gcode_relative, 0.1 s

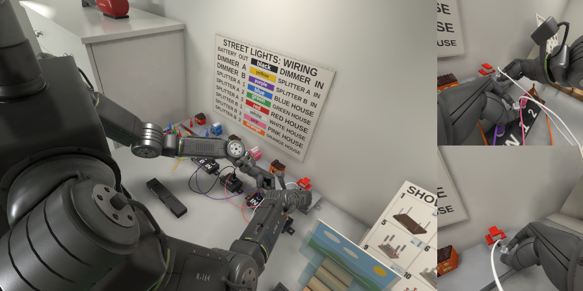R 676 -72 53, 43 59 -68, 81 -59 1, 2, tips 14 29 104, 14 49 105, 6 38 52, -8 36 47, -18 35 43. L 573 -38 58, -24 -70 -67, -95 31 3, 2, tips 12 -28 105, 14 -48 106, 6 -38 52, -9 -36 47, -18 -35 43. Base. Camera 116 -389 701, 44 65 -62, 85 -53 5

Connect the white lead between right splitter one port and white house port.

T1 G91 G1 X-0.5 Y0.3 Z-1.5 A0.0 B0.0 C0.0 S0.0
T1 M100 (thumb) 1.5 9.5 -7.0
T1 M100 (index) 2.3 -9.0 -7.0
T1 M100 (little) -0.3 0.0 1.0
T2 G91 G1 X-0.5 Y0.2 Z-1.5 A0.0 B0.0 C0.0 S0.2
T2 M100 (thumb) 1.5 -9.5 -6.5
T2 M100 (index) 2.4 9.1 -7.5
T2 M100 (ring) 0.2 0.2 1.3
T2 M100 (little) 0.7 1.0 0.9
